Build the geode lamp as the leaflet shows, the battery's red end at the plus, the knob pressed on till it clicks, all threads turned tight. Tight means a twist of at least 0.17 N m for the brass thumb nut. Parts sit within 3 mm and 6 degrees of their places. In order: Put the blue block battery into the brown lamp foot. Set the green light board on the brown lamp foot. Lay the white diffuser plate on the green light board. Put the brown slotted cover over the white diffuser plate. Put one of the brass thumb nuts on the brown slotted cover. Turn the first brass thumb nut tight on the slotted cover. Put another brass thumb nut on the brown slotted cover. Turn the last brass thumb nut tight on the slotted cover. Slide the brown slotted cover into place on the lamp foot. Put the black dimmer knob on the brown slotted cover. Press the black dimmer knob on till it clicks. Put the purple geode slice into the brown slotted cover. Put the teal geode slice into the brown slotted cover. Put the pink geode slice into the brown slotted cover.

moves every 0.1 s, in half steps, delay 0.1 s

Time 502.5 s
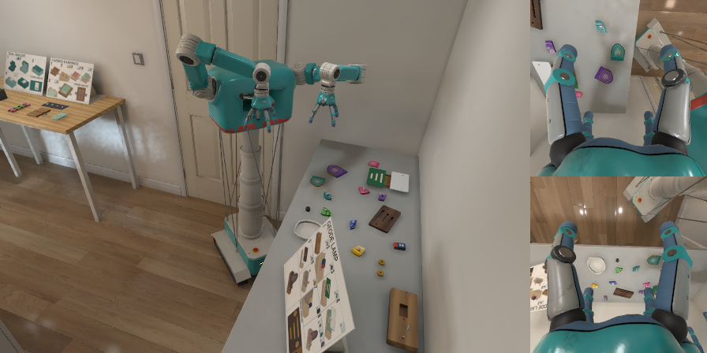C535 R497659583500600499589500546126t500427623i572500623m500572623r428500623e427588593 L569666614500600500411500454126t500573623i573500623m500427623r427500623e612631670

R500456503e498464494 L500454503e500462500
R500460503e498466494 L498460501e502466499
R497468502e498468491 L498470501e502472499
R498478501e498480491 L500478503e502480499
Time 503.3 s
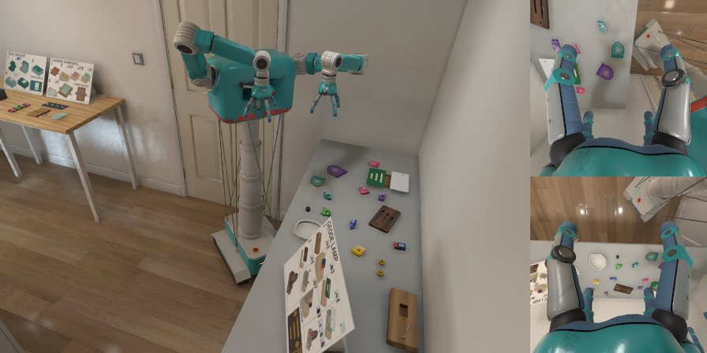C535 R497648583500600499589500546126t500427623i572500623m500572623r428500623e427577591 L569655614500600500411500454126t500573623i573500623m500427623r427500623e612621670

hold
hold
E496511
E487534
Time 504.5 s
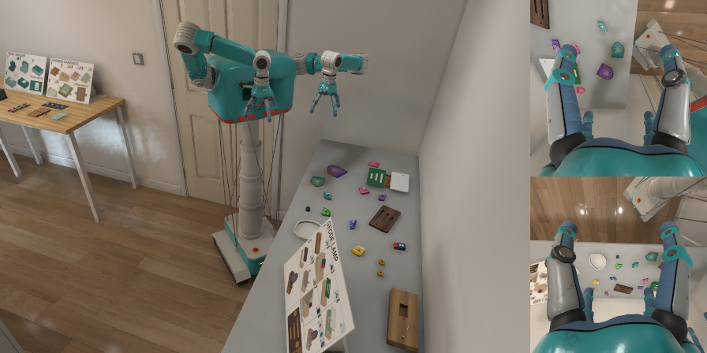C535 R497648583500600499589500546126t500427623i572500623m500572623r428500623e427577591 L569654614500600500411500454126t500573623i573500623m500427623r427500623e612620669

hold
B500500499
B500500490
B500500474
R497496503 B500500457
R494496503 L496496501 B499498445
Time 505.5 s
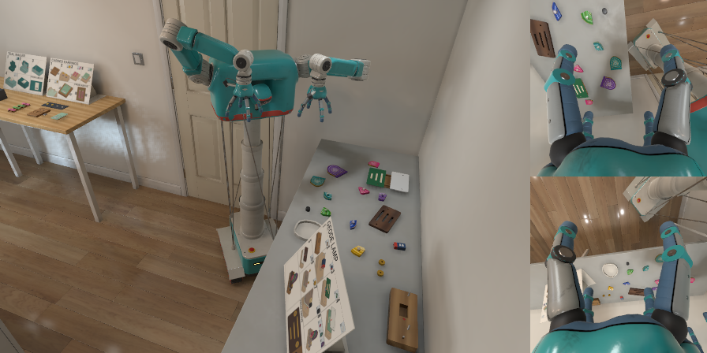C535 R477648584500600499596500527126t500427623i572500623m500572623r428500623e410577605 L553654599500600500404500473126t500573623i573500623m500427623r427500623e608621643

B500488470
hold
L504496505 B503486500
R502496505 B510486502
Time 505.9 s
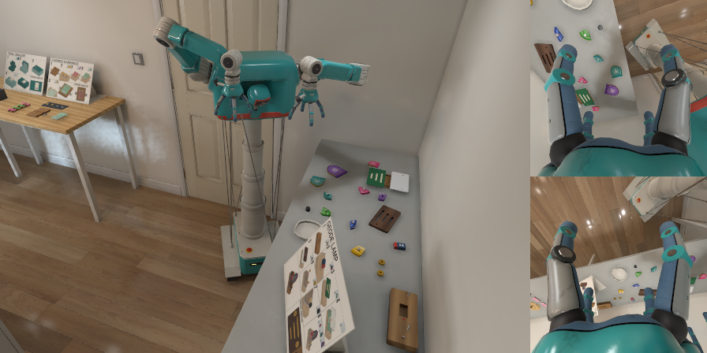C535 R468648584500600500599500517126t500427623i572500623m500572623r428500623e403577612 L545655591500600500402500483126t500573623i573500623m500427623r427500623e604621631

B519485510
B528486518
B535487521
B543488522
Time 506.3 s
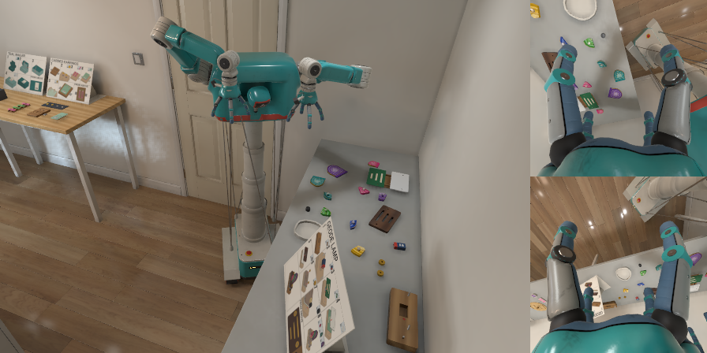C535 R465648577500600499599500513126t500427623i572500623m500572623r428500623e402577606 L544654582500600499401500486126t500573623i573500623m500427623r427500623e604620618

B550489522
B556490523
B560491523
B563492524
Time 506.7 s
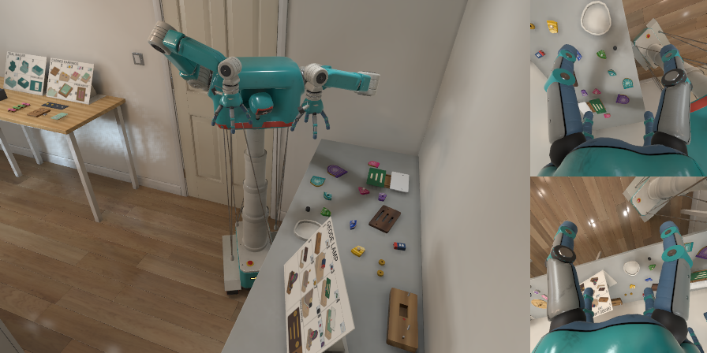C535 R469648555500600499599500513126t500427623i572500623m500572623r428500623e405577584 L547654559500600499401500486126t500573623i573500623m500427623r427500623e607620596

R502496501 B567493524
B568495524
B568496524
B567497525
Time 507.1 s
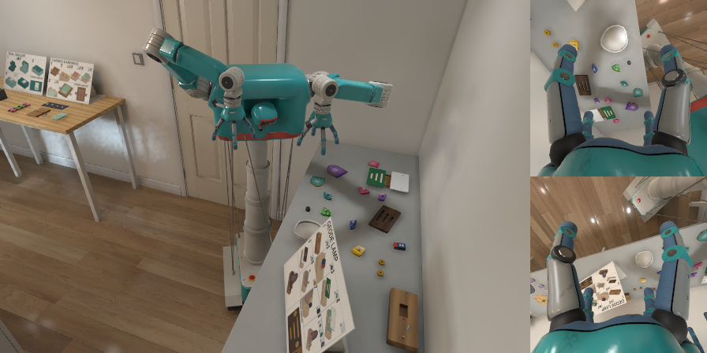C535 R473648525500600500599500513126t500427623i572500623m500572623r428500623e410577555 L551654530500600500401500486126t500573623i573500623m500427623r427500623e611620567

B564498525
B561499524
B557500522
B550501520
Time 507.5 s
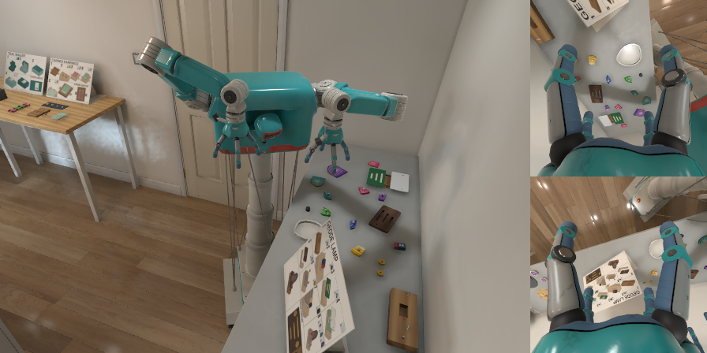C535 R478648496500600500599500514126t500427623i572500623m500572623r428500623e414577526 L556654502500600500401500485126t500573623i573500623m500427623r427500623e615620540

B544502518
B536502515
B528503512
B520503510
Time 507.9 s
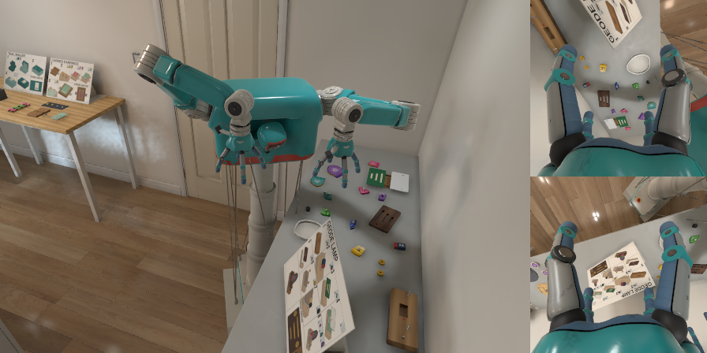C535 R483648476500600500599500516126t500427623i572500623m500572623r428500623e418577506 L561654483500600500401500483126t500573623i573500623m500427623r427500623e619620523

R498496508 L499496506 B511503505
B503504503
B500504505
B499504509
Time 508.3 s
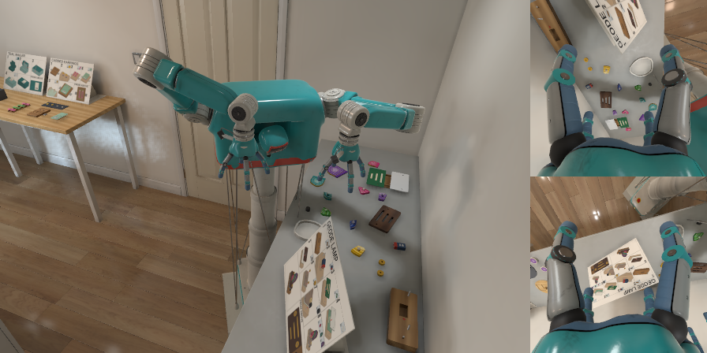C535 R485648471500600500598500518126t500427623i572500623m500572623r428500623e420577499 L563654479500600500402500481126t500573623i573500623m500427623r427500623e621620520

B499504515
B498505523
R502498501 L501498503 B498505528
B498506534
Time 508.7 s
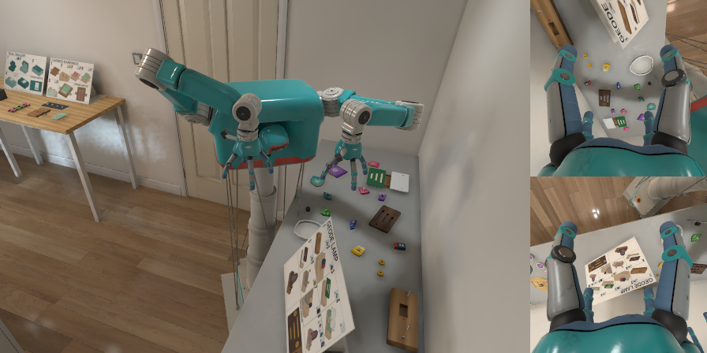C535 R489648470500600500598500522126t500427623i572500623m500572623r428500623e423577495 L567654482500600500403500477126t500573623i573500623m500427623r427500623e623620525

B498508538
R502498501 L502498501 B497509544
B498510551
B499511558
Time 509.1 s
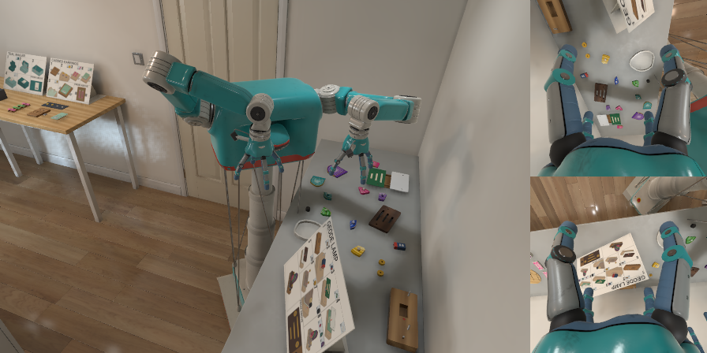C535 R499648471500600500595500532126t500427623i572500623m500572623r428500623e431577488 L574654491500600500405500467126t500573623i573500623m500427623r427500623e626621539

B498513560
L501498501 B498515562
B498517568
B498519569
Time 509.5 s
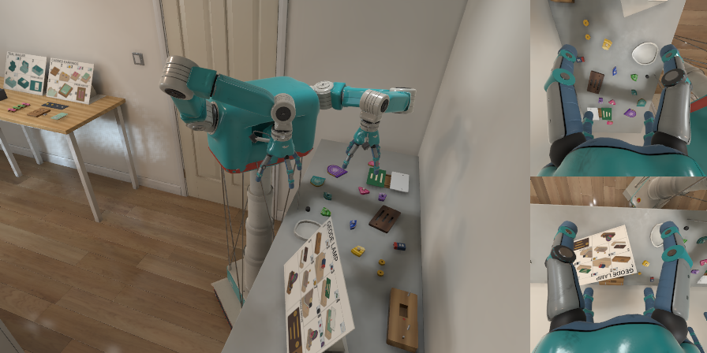C535 R515648472500600500588500548126t500427623i572500623m500572623r428500623e445577477 L586654505500600500413500451126t500573623i573500623m500427623r427500623e628621561

R503498500 B497521571
B496523576
B496526576
B496529580
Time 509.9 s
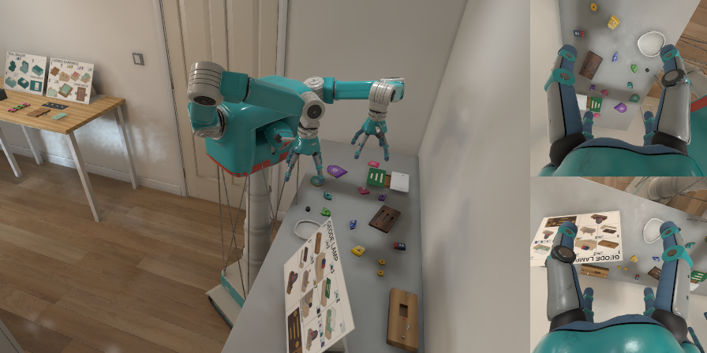C535 R535648477500600499575500566126t500427623i572500623m500572623r428500623e465577467 L597654524500600500425500434126t500573623i573500623m500427623r427500623e626621588

L503498501 B496532580
R503498501 B496534578
B496537576
B496541573
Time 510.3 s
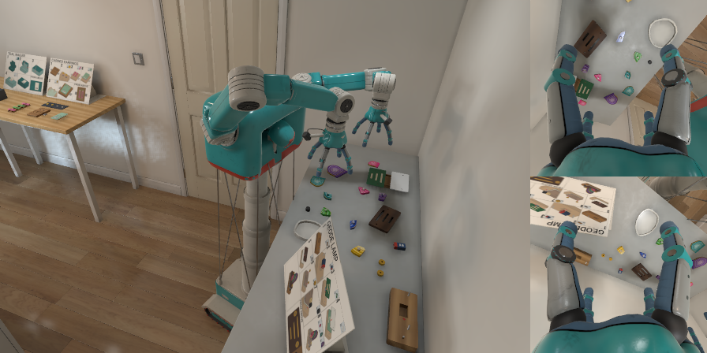C535 R558648488500600499556500583126t500427623i572500623m500572623r428500623e493577461 L606654550500600500445500417126t500573623i573500623m500427623r427500623e617621620

L498498500 B495544572
B495547574
B494550575
B495553571
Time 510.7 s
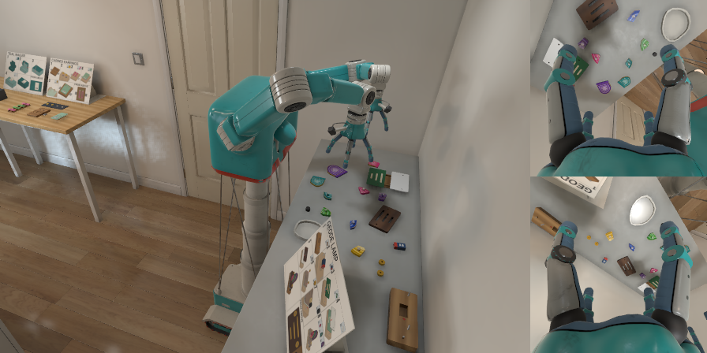C535 R576648504500600500533500594126t500427623i572500623m500572623r428500623e521577461 L607654576500600500467500405126t500573623i573500623m500427623r427500623e601621646

B495556566
B495559570
B495560584
R493496503 L493494505 B497562599
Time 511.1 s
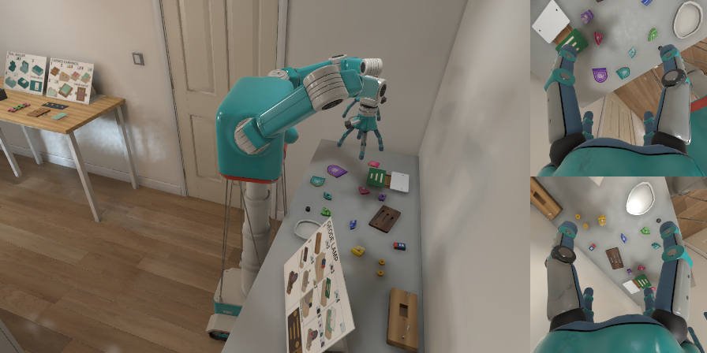C535 R588648518500600500515500599126t500427623i572500623m500572623r428500623e540577466 L605655594500600500485500401126t500573623i573500623m500427623r427500623e585621662

B501565599
R506500508 B504566587
B506566559
B506568541
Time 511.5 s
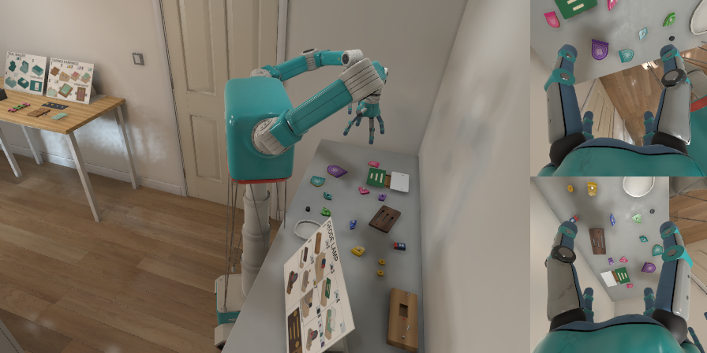C535 R598648548500600499485501599126t500427623i572500623m500572623r428500623e569577483 L592654626500600500516500401126t500573623i573500623m500427623r427500623e553621684

L496494488 B505571533
R496498499 B504573531
B503575529
B503576526
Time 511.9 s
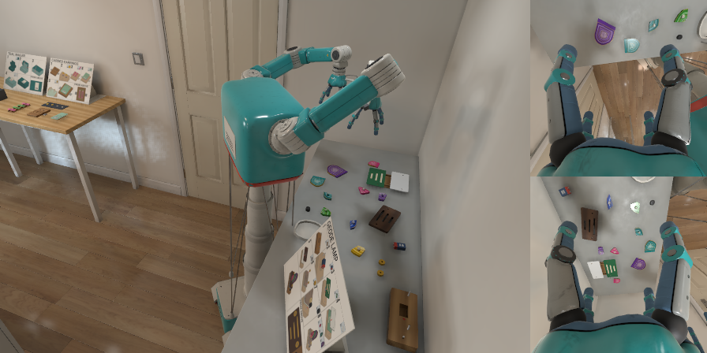C535 R603648563501600500468500595126t500427623i572500623m500572623r428500623e586577496 L583654639501600500533500405126t500573623i573500623m500427623r427500623e535621690

R500496494 B503578520
B502579514
B502581509
B501582509
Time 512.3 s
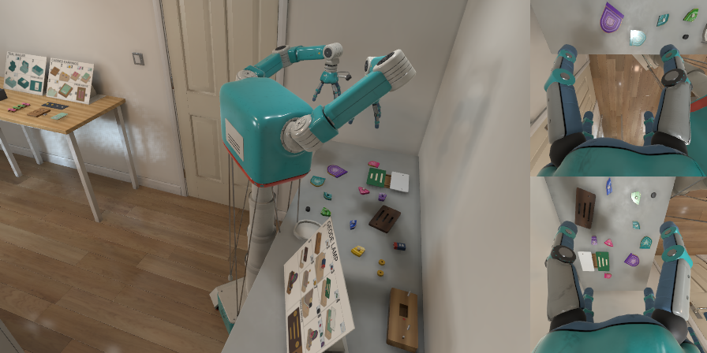C535 R605648576500600500457500590126t500427623i572500623m500572623r428500623e596577506 L576654649500600500544500410126t500573623i573500623m500427623r427500623e522621693

B501583503
B501584498
B500584500
L497496497
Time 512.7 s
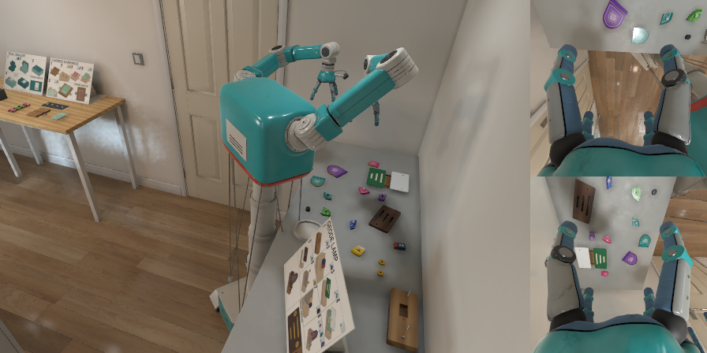C535 R605648580500600500453500588126t500427623i572500623m500572623r428500623e599577510 L573654652500600500548500412126t500573623i573500623m500427623r427500623e517621694

hold
hold
hold
hold
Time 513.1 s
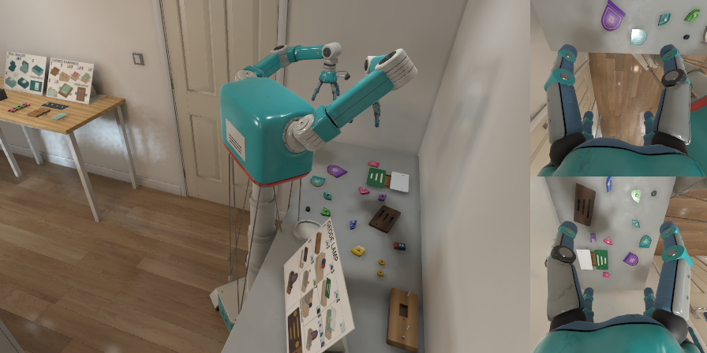C535 R605648578501600500454500589126t500427623i572500623m500572623r428500623e598577509 L574654650500600500546500411126t500573623i573500623m500427623r427500623e519620694

hold
hold
R498496489
hold
